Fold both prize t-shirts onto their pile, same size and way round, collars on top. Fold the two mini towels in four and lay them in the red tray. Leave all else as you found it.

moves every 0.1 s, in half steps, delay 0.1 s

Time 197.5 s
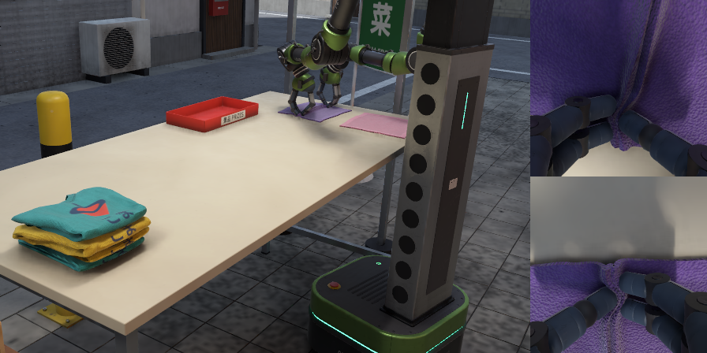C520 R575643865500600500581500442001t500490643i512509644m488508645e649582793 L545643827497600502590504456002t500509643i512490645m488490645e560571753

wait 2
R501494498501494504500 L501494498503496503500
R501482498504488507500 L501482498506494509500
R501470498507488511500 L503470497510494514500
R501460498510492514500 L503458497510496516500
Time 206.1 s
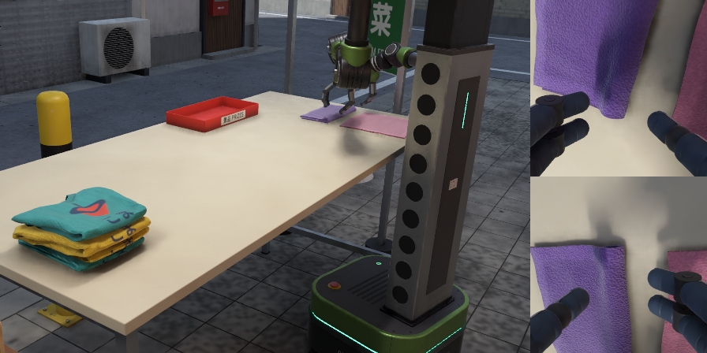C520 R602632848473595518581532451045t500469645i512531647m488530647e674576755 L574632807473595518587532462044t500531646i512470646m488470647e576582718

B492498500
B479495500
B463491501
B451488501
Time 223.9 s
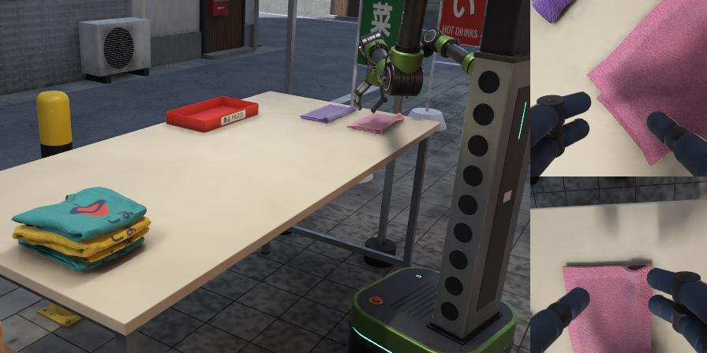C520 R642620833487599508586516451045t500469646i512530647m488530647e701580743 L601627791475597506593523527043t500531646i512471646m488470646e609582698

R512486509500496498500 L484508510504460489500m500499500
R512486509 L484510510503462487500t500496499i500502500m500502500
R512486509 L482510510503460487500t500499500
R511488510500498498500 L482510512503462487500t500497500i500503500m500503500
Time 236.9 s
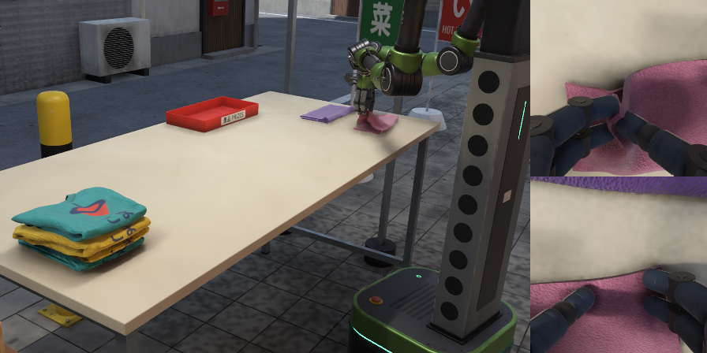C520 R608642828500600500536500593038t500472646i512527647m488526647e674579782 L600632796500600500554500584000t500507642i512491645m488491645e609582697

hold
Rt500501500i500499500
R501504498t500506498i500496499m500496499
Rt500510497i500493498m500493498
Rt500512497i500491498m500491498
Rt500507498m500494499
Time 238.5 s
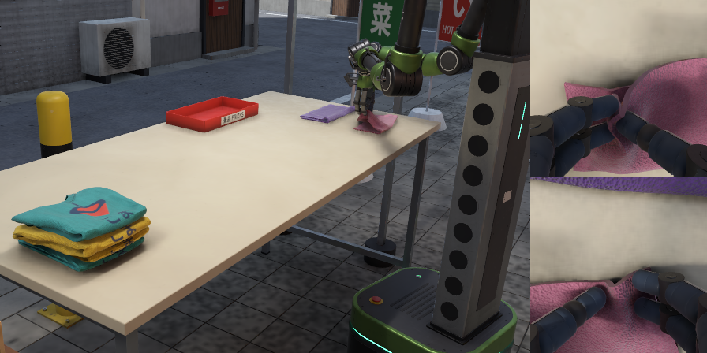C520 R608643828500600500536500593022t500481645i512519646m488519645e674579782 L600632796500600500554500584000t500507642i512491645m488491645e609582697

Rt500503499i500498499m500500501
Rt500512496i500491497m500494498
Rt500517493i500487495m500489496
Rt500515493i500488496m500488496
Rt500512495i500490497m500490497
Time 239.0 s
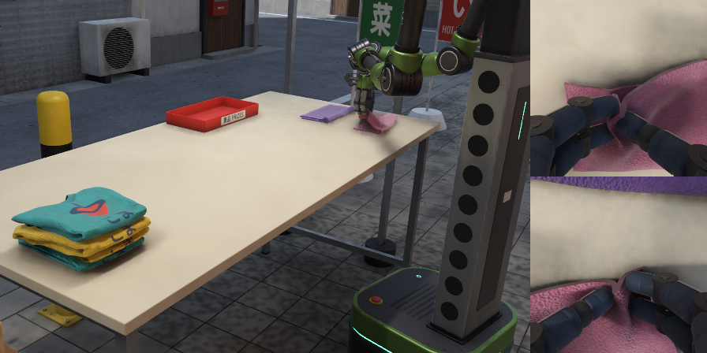C520 R608643828500600500536500593003t500492641i512511644m488512643e674579782 L600632796500600500554500584000t500507642i512492645m488491645e609582697

Rt500508497i500492498m500494499
R502500500t500506498i500494498m500496499
Rt500505499i500495499m500497500
R502502500t500503500i500497500m500499501
Rt500501500i500498500m500500501
Rt500500501i500499500m500501501
R500504500
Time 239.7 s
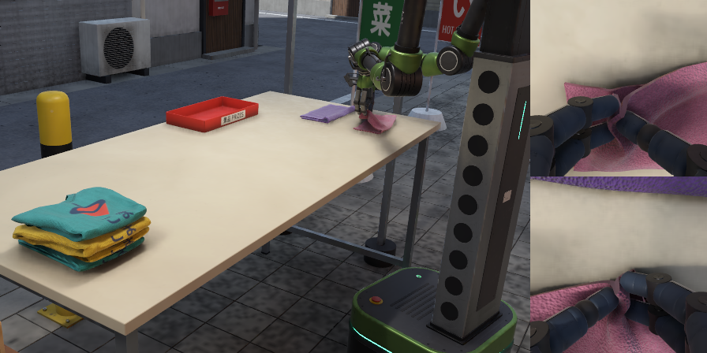C520 R608643828500600500536500593002t500491643i512510645m488510644e674579782 L600632796500600500554500584000t500507642i512492645m488491645e609582697

Rt500504499i500497499m500499500
Rt500507497i500494498m500497499
R501502498t500513494i500489496m500491497 L500500500
Rt500516492i500487494m500489496
hold
Ri500487494m500489496
Rt500515492
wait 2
R501496498 L501498496500498500500
R503488497500500502500 L503496493500496500500
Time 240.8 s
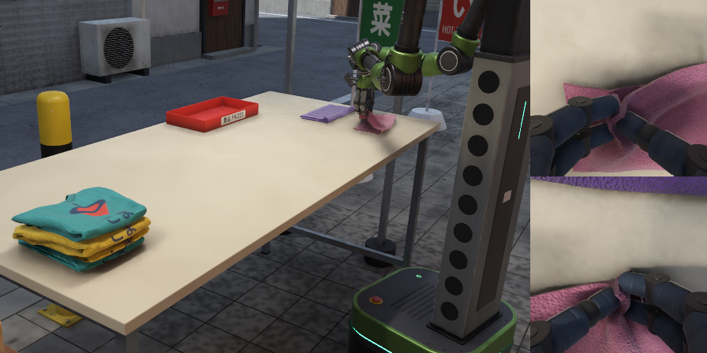C520 R608643828500600500536500593000t500493643i512509645m488509644e674579782 L600632797500600500554500584000t500507642i512492645m488491645e609582697

R505480497503500503500 L504494491500494500500
R509472496503502505500 L504492491500494500500
R513468493503502505500 L504490491500494500500
R515466492503504505500 L504490491500492500500
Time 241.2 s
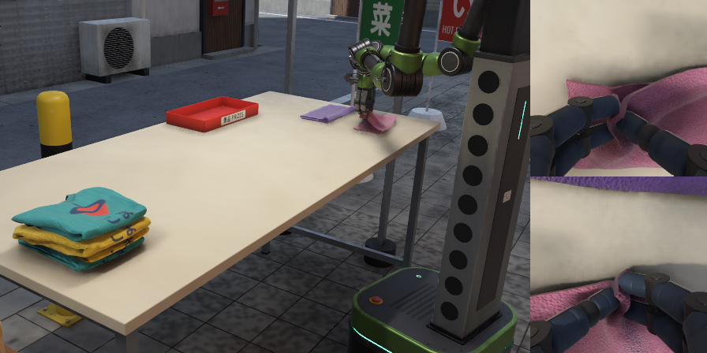C520 R608641828498600501537500593000t500493643i512509645m488508644e675580780 L600632796500600500552500585000t500507642i512492645m488491645e609582696

R515466494503504505500 L505490488500492500500
R517468494504506507500 L505490488500492500500
R521468493504506507500 L505490488500492500500
R522472491503506505500 L505492488500492500500
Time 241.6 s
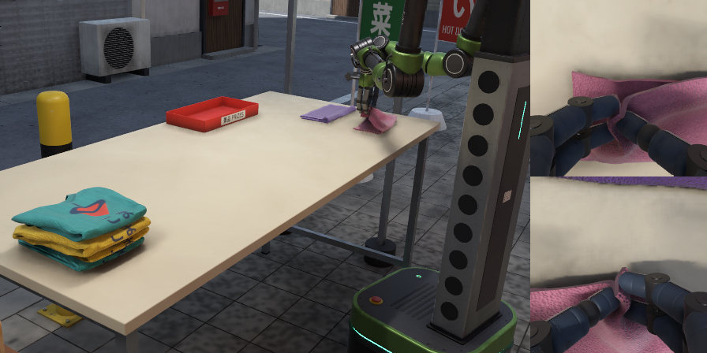C520 R611635827495600503539499592000t500493643i512509645m488508644e678581777 L601630794500600500548500588000t500507642i512492645m488491645e609583694

R524474490503504505500 L505492488500494500500
R522478491503504503500 L504492489500494500500
R521480493503502503500 L502492491500494500500
R519482493503502503500 L502494491500494500500
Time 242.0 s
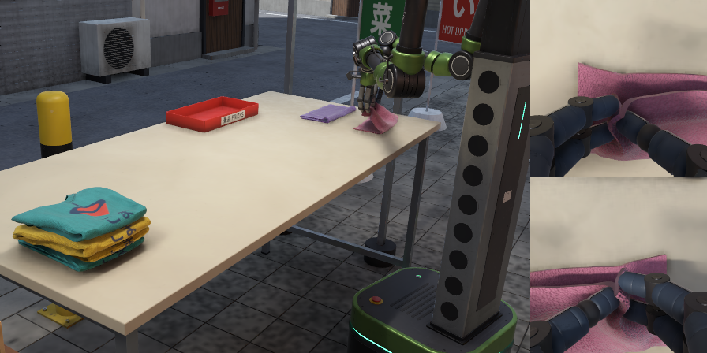C520 R615630825491599505542499591000t500493643i512509645m488508644e683582773 L602628792500600500544500590000t500507642i512492645m488491645e610583692

hold
hold
R502498500 Lt500486493
hold
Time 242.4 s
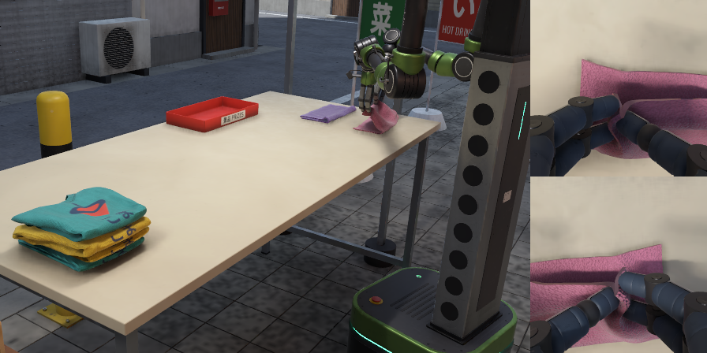C520 R617628825490599506542499591000t500492643i512508645m488508644e685582771 L602628792500600500542500591000t500507642i512492645m488491645e610583692

hold
R498504500500500498500 L498506499
R497510503499502496500 L496512499
R493518504497502495500 L492520502
R491524506497500495500 L491524504
R489526507496500493500 L487528505
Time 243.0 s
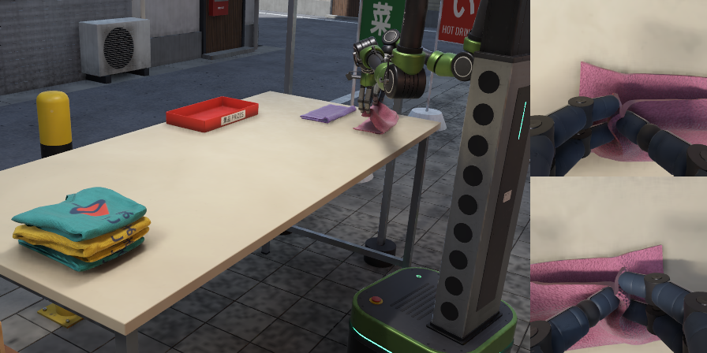C520 R616630825492600505543499590000t500492643i512508645m488508644e683582773 L601630792500600500542500591000t500507642i512492645m488491645e610583692

R489528507496500493500 L487530507500500502500
R491530506496500493500 L489532505
R493532506497500495500 L491532504
R497532503 L494532501
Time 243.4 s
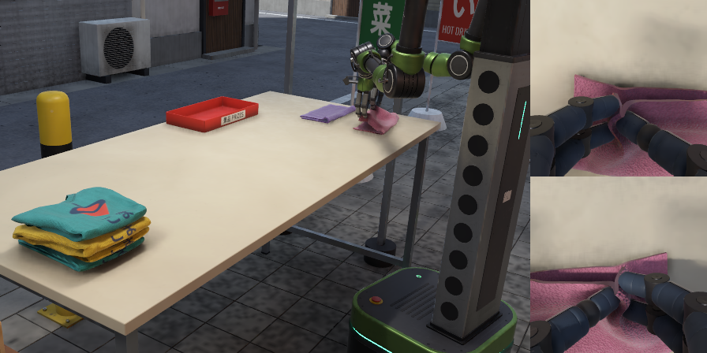C520 R614635826495600503543499590000t500492643i512508645m488508644e681582775 L599635794500600500542500591000t500507642i512492645m488491645e610583693

R497530503499500496500 L494530501
R497524503 L496526499
R498520500499500496500 L498522499
R500512500 L500514498
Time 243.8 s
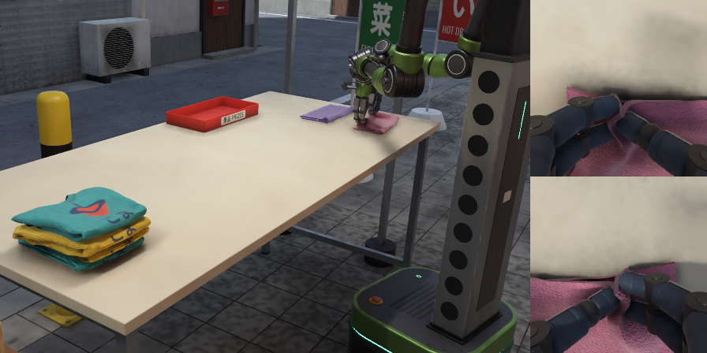C520 R614640827498600501543500590000t500492643i512508645m488508644e679581777 L598640794500600500542500591000t500507642i512492645m488491645e609583694

L500508498
R500502500
hold
hold
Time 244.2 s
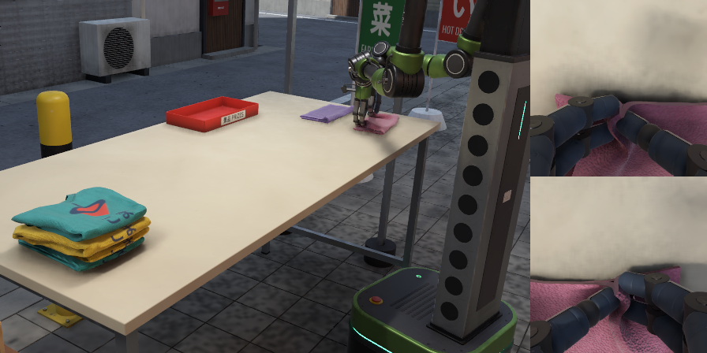C520 R614642827499600501543500590000t500492643i512508645m488508644e679581777 L598642794500600500542500591000t500507642i512492645m488491645e609583694

hold
Rt500514493i500489495m500491496 L499500496t500488494i500510495m500511495
R502500501t500504498i500497499m500498499 Lt500497499i500503498m500504498
R503500505t500492502i500507501m500508502 L498500492t500509503i500492501m500493501
R504500507t500490503i500508502 L497500488t500511504i500491502m500492502
R504500509t500483503i500515502m500515503 L495500487t500517504i500485502m500485502
R506498509t500488502i500507501m500507501 L495500489t500512502i500493501m500493501
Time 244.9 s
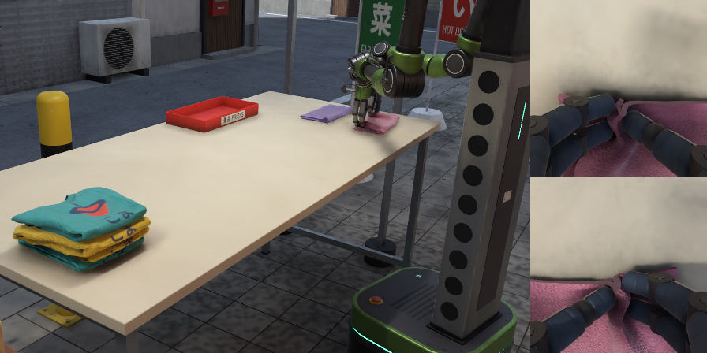C520 R614642828499600501543500590013t500485645i512515646m488514646e678581778 L598642793500600500542500591013t500515645i512485646m488485646e610583693

R506498509t500484500i500510500m500510500 L496498491t500516500i500491500m500491500
R506498507t500490500i500503500m500503500 L498498490t500510500i500498500m500497500
R503498505t500487499i500507500m500507500 L498498490t500513499i500493500m500493500
R503494505t500490500i500506500m500506500 L498494490m500494500
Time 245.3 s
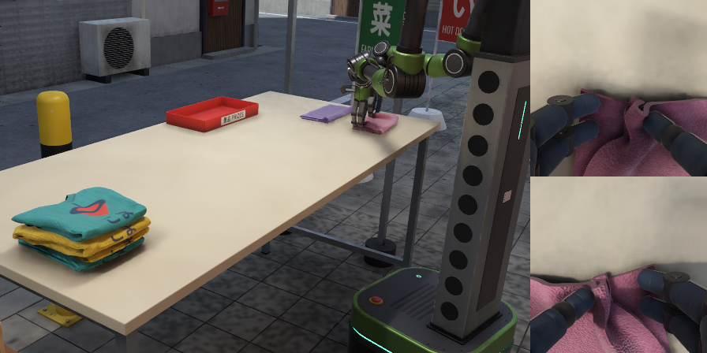C520 R615642830499600501543500590036t500471645i512524647m488524646e678581779 L597642792500600500542500591036t500530646i512476647m488477647e610583692

R503486505t500491500i500506500m500506500 L498486490t500508499i500494500m500494500
R503476505t500494500i500505500m500505500 L498476492i500495500m500495500
R503460503t500503500 L498462492t500497501
R502450501t500506500 L499450494t500494501
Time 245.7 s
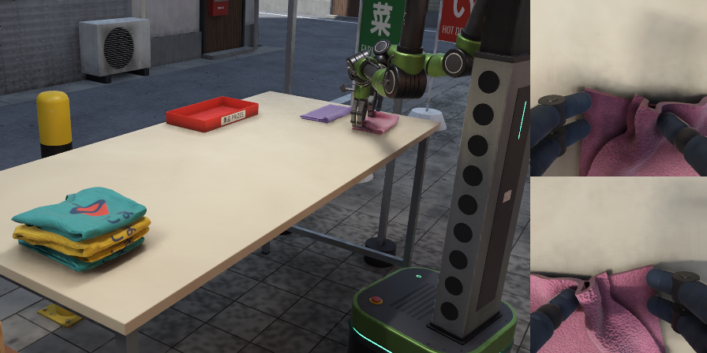C520 R615640831499600501543500590053t500460645i512530647m488530647e678581779 L597640791500600500543500591051t500539645i512470647m488470647e610583691

R502458500t500507500 L499458496
L500476498
hold
hold
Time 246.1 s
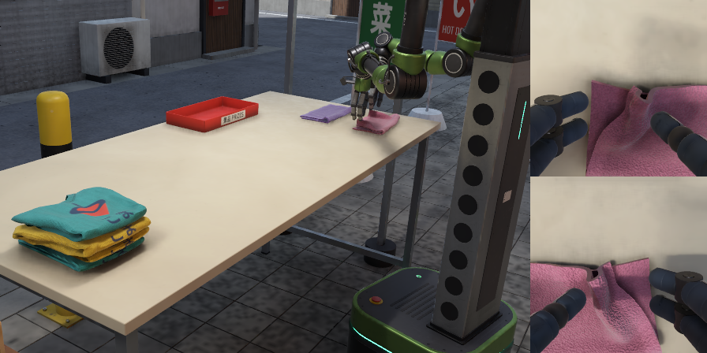C520 R616633831499600501543500590049t500466645i512532647m488531647e678581779 L596633790499600500542500591048t500533646i512469647m488469647e610583690

hold
R498504492 L503506503
R495510487 L504512509
R491516480 L506518515
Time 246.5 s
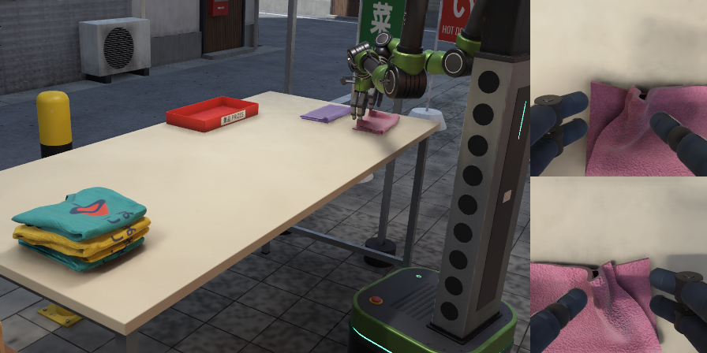C520 R615634831499600501543500590048t500467645i512532647m488531647e678581779 L596634791500600500542500591047t500533646i512469647m488469647e610583691

R491518478 L506520517
R493524481 L505524511
R497528486 L503526505
R498528492 L502528501
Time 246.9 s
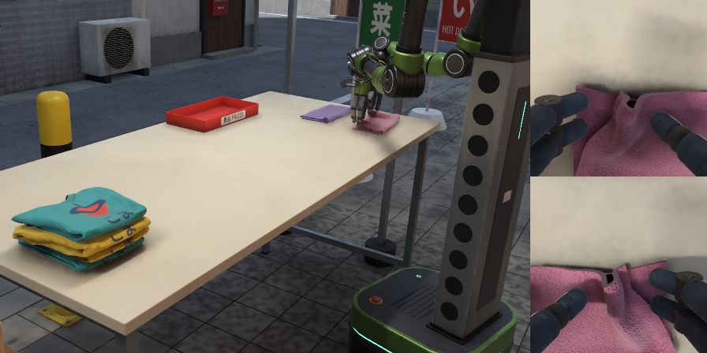C520 R614637828499600501543499590048t500467645i512532647m488531647e679581778 L597637793500600500542500591047t500533646i512469647m488469647e609583693

R499526496 L502524500
R500520500 L499520496
R503514503 L498512492
R506506509 L495508487
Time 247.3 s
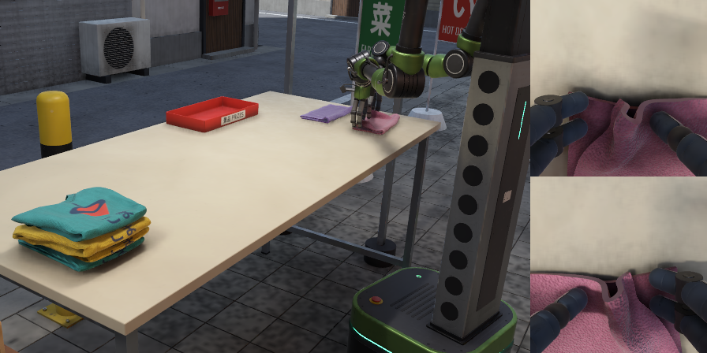C520 R614642827499600501543500590048t500467645i512532647m488531647e679581778 L597642793500600500543500591047t500533646i512469647m488469647e609583693

R510502514 L494502483
R510500518 L493502479
R510500518 L493502479
R508500519t500502500 L491502480t500497500
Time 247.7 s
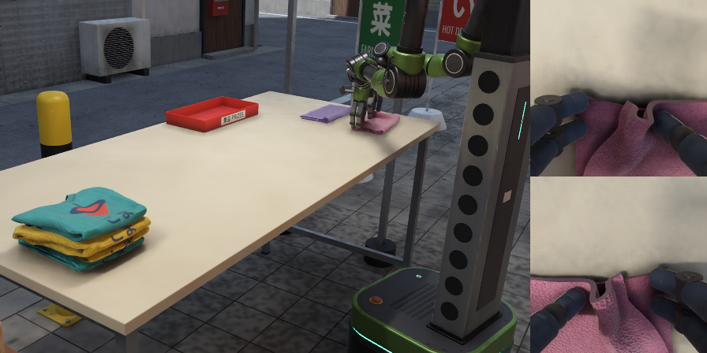C520 R615642830499600501543500590050t500465645i512532647m488531647e678581779 L596642791500600500542500591049t500535646i512469647m488469647e610583691

R508500519t500502500i500499500m500499500 L491500478t500496499
R508500519t500505499i500496499m500497499 L491500478t500496499
R510500518t500509499i500494499m500494499 L493500477t500495499
R510500518i500494499 L493500479
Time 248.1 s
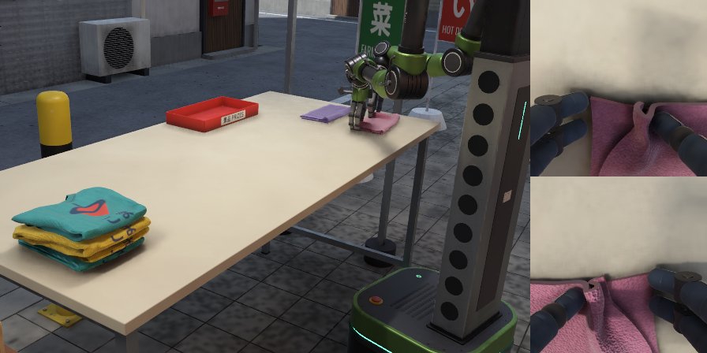C520 R616642833499600501543500590046t500466645i512529646m488529646e678580781 L594642787500600500542500591048t500534645i512469647m488469647e611583688

R510498518t500501501i500503501m500503501 L491500480
R510500518i500505501 L491500480t500496500
R511500520 L491502480
R511500520t500503499 L491502478
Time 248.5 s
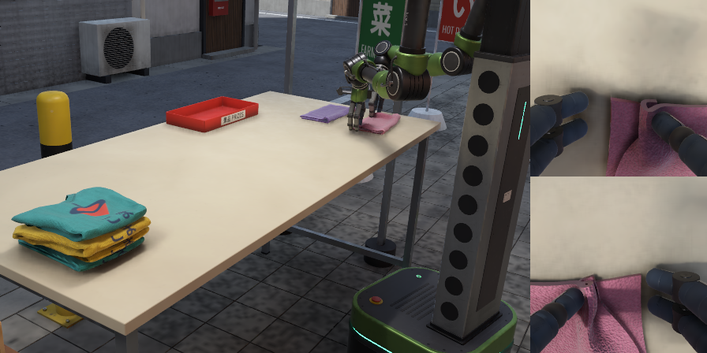C520 R618642836498600500543500590051t500463646i512530647m488530647e677580782 L593642785500600501542500591049t500535646i512469647m488469647e611583686

R511500520t500506499 L491502478t500494499
R511502520t500509499 L490502476t500493499
R511502520t500511499 L491504478
R511502522t500512499 L493504477t500493499
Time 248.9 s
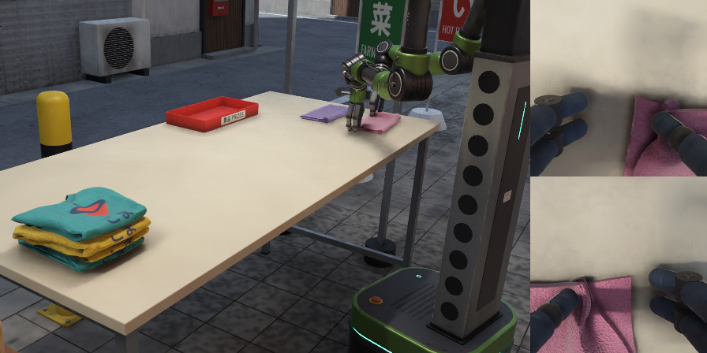C520 R619642839498600500543500590051t500464646i512531647m488531647e677579784 L591642781500600500542500591046t500532645i512469647m488469647e612583684

R510500518t500507499 L493498481t500501500
R510496516502500501500t500504499 L493494481t500504501
R510490514505500503500 L492488483
R509480512506500507500t500499500 L492480485
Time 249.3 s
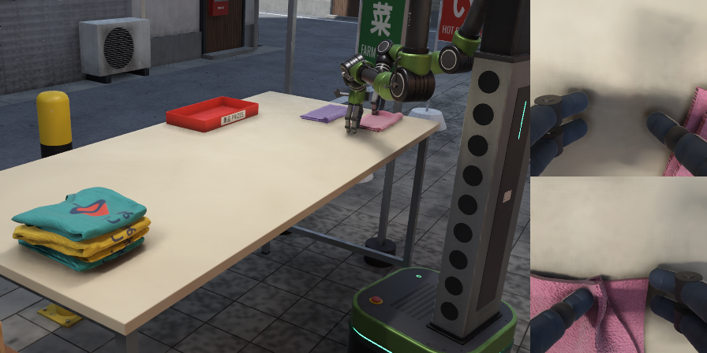C520 R621642842498600501543500590043t500472645i512531647m488531647e676579786 L590642778500600500542500591046t500531645i512469647m488469647e613583681

R507472511507500511500 L495472487t500501500
R506466507510500514500t500497501 L497464488
R505464505510500514500t500496501 L498464490
R504472501 L499472494
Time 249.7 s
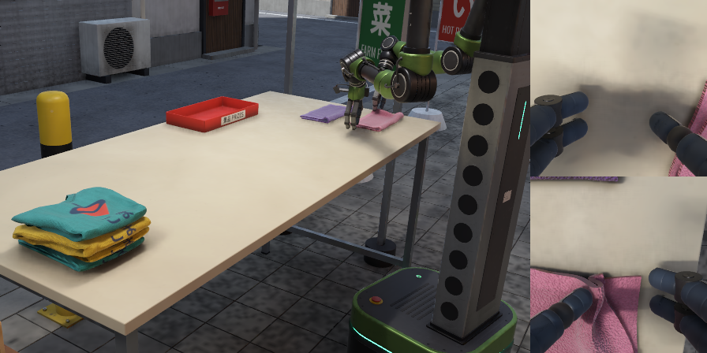C520 R622637845491599506543498590045t500470645i512531647m488531647e679580783 L589637776500600500542500591047t500533646i512469647m488469647e614582680

R502484500503500505500
hold
Rt500499500
hold
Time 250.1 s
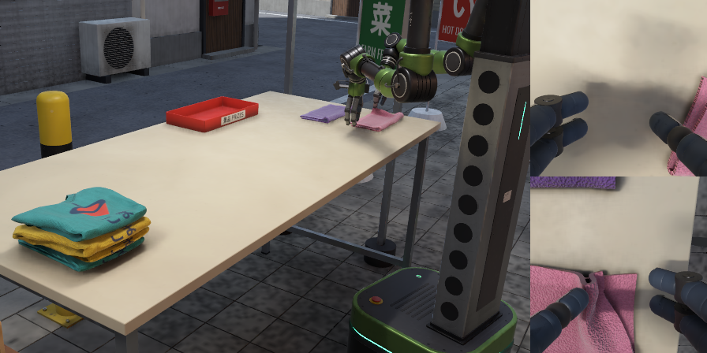C520 R622635845488599507543498590047t500468646i512531647m488531647e680580782 L589635776500600500542500591047t500533646i512469647m488469647e614582680

hold
R511488504500510500500 L507498504t500502500i500498500m500498500
R521476510502520500500 L511496512500502500500t500503500i500497500m500497500
R528466514502528500500 L517494521m500497500
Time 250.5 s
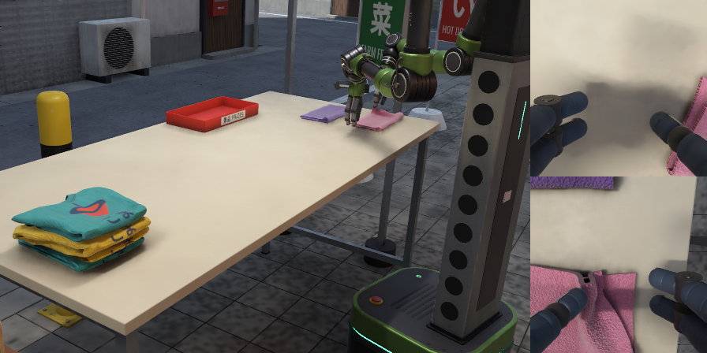C520 R623633846489599508547498588048t500467646i512531647m488531647e681580782 L590635777499600500543500590050t500534646i512467647m488467647e614582680

R530466515501530498500 L520494524t500503500i500496500m500496500
R531466517500530498500 L523494529500502500500i500497500
R531466517500532500500 L524494533t500503500i500497500m500497500
R531466517500534500500 L528492539502502500500i500498500
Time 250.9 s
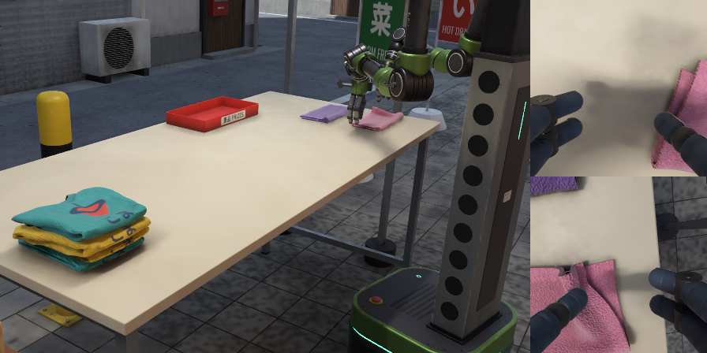C520 R628628849491599510562497579048t500467646i512531647m488531647e683581780 L593634782499600500544501590056t500537646i512464647m488464647e612583684

R532468515500534500500 L532492540502504500500
R532468515500534500500 L535490543m500499500
R532468515498534500500 L535490545500504498500
R532470515498534500500 L536490549
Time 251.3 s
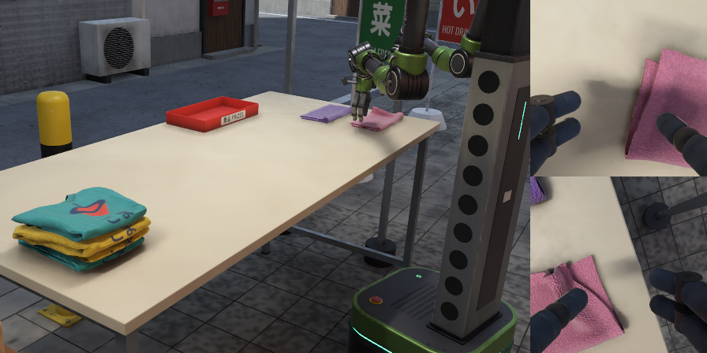C520 R634622852493599511576498564048t500467646i512531647m488531647e684581779 L598632789500600500545500589058t500538646i512463647m488463647e610583689

R532472513499536502500 L538492549500504500500
R532472513499536502500 L539496551
R532474513497536503500 L541500550502504500500
R532476513497534503500 L541502550
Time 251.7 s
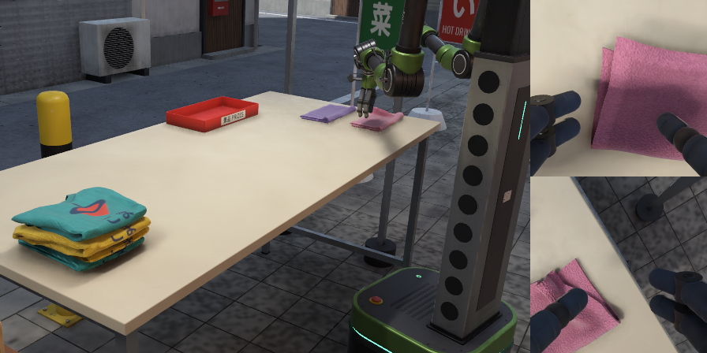C520 R638618854494599511587499549048t500467646i512531647m488531647e686582777 L604632797500600500547500588058t500538646i512463647m488463647e609582695

R531478511497534505500 L539502551502504500500
R531480511497534505500 L539502551500504500500
R531480509497536505500 L538504547500504500500
R529482510497534505500 L535504545
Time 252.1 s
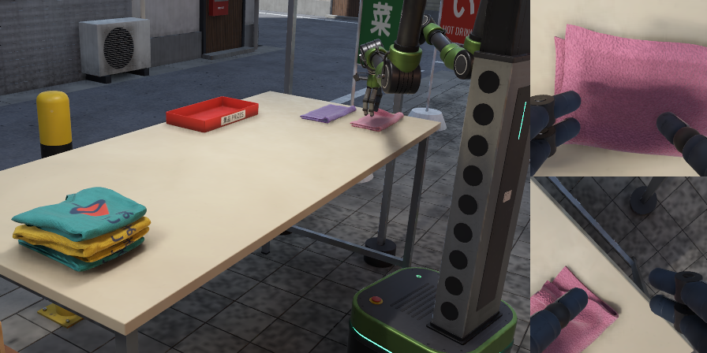C520 R644615857494599510595503531048t500467646i512531647m488531647e687582776 L611633806500600500549500587058t500538646i512463647m488463647e609582703

R529484508497534507500 L532506542502504500500
R527486508496532507500 L529512536
R526488506496532507500 L526518533
R526488506496530507500 L520524522
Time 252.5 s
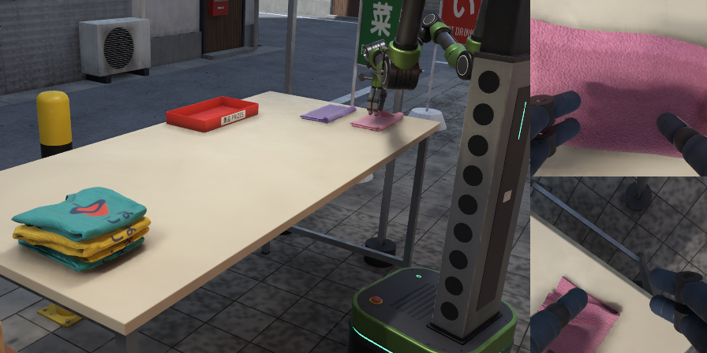C520 R648613858492599509599507511048t500467646i512531647m488531647e688582774 L616634813500600500550500586058t500538646i512463647m488463647e610580710

R526490504497530507500 L512528516
R523492503498530509500 L506528507
R521494501497528507500 L503524503
R515494501497518507500 L502516500
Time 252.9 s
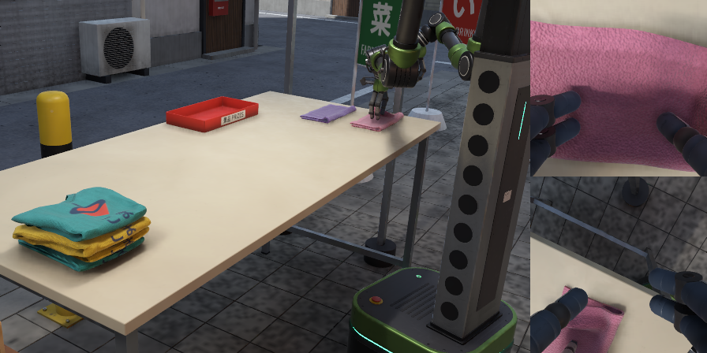C520 R652611859489599508599512493048t500467646i512531647m488531647e689582772 L618639816500600500551500586058t500538646i512463647m488463647e610579714

hold
hold
hold
hold
L499500496
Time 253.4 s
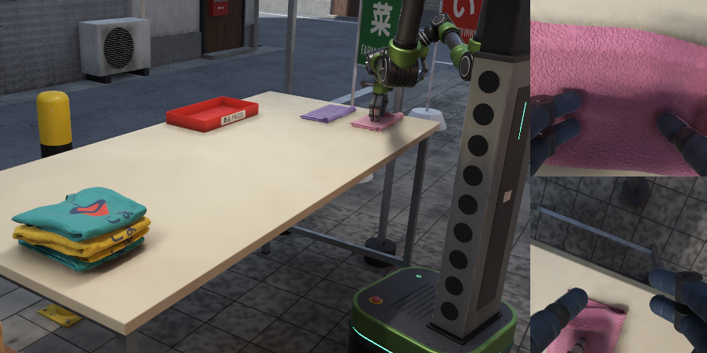C520 R654611860487599508598514488048t500467646i512531647m488531647e690582771 L619641816500600501551500586058t500538646i512463647m488463647e610579714

L499502496
L499506496
L500508498
L500508498
L500508498
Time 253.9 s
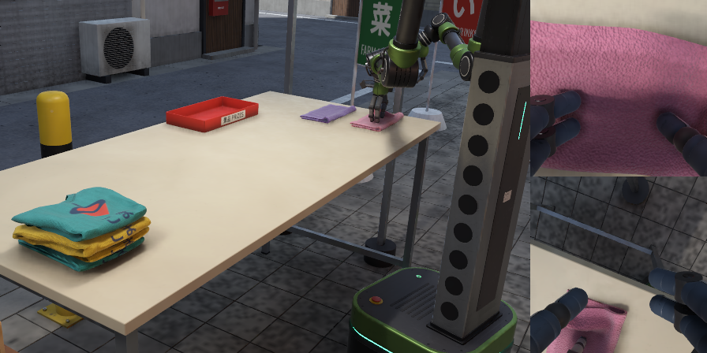C520 R654611860487599508598514488048t500467646i512531647m488531647e690582771 L618642816500600500551500586058t500538646i512463647m488463647e610579714

Li500499500
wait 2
L500506498t500501500
Lt500497500i500503500m500503500
Lt500489498i500508499m500508499
Lt500483496i500513498m500513498
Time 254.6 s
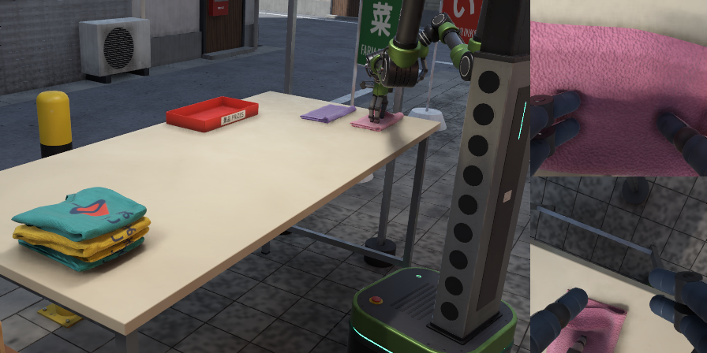C520 R654611860487599508598514488048t500467646i512531647m488531647e690582771 L618642816500600500551500586057t500537645i512463646m488463646e610579715

Lt500483496i500514498m500514498
Lt500486497i500513498m500513498
L501504496t500494500i500508500m500508500
R501498498 L501504496t500499502
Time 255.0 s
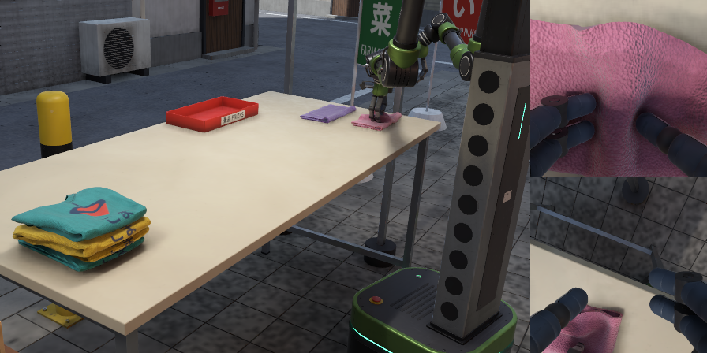C520 R654611860487599508598514488048t500467646i512531647m488531647e690582771 L618643816500600500551500586027t500520642i512476644m488476644e610579715

L501504496i500501501m500501501
L501506496t500502502i500500501m500500501
hold
Lt500503501i500499501m500499501
Lt500506501i500496501m500496501
Lt500509502i500493502m500493502
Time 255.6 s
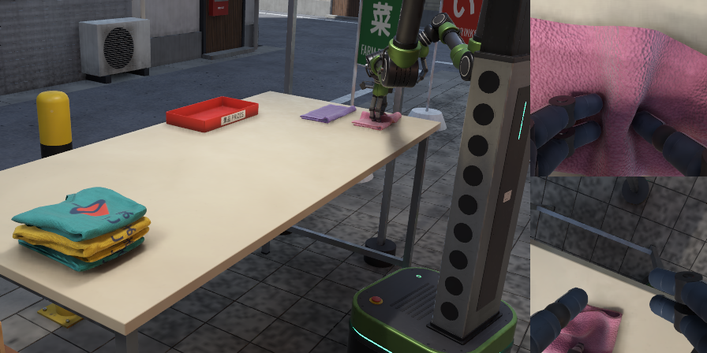C520 R654611860487599508598514488048t500467646i512531647m488531647e690582771 L618643816500600501551499586023t500520644i512479645m488479645e610579715

Lt500509502i500492502m500492502
L501506496t500509501i500492501m500492501
Lt500507501i500492501m500492502
Lt500506501i500493501m500492502
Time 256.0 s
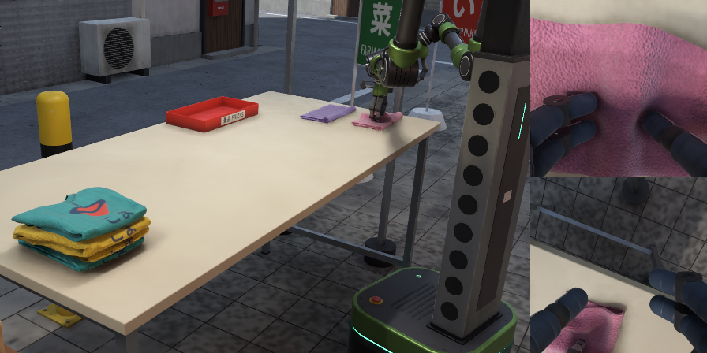C520 R654611860487599508598514488048t500467646i512531647m488531647e690582771 L619642817500600501551499586037t500528645i512474646m488474646e610579715

Li500494501
Lt500498499i500501500m500500501
Lt500488497i500508499m500508499
L499506494t500480494i500515497m500514497
L499506494t500479493i500517496m500517495
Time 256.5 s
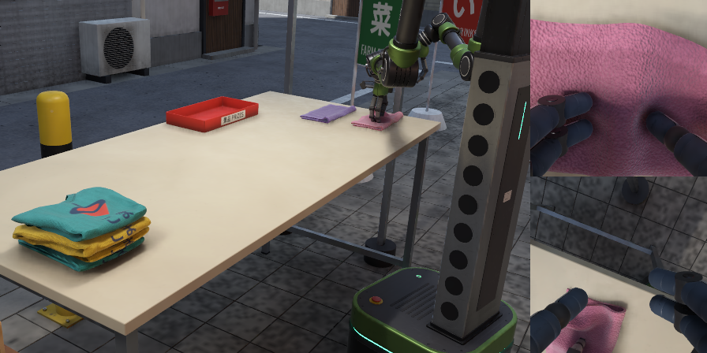C520 R654611860487599508598514488048t500467646i512531647m488531647e690582771 L619642816500600501551499586038t500528645i512473646m488473646e610579715

Lt500483494i500515496m500515496
Lt500492498i500509498m500509498
L501504496t500500502i500502501m500503501
Lt500503503i500500502m500500502
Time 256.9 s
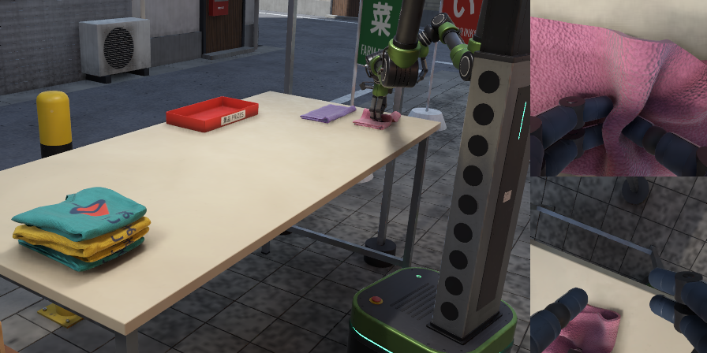C520 R654611860487599508598514488048t500467646i512531647m488531647e690582771 L618643816500600501551499586006t500511641i512487644m488488644e610579715

Lt500504503i500499502m500499502
L501506496t500504503i500498502m500498502
hold
Lt500505502i500496502m500496502
L501506496t500507502i500494502m500493502
Lt500507502i500493502
Lt500507502i500492502m500492502
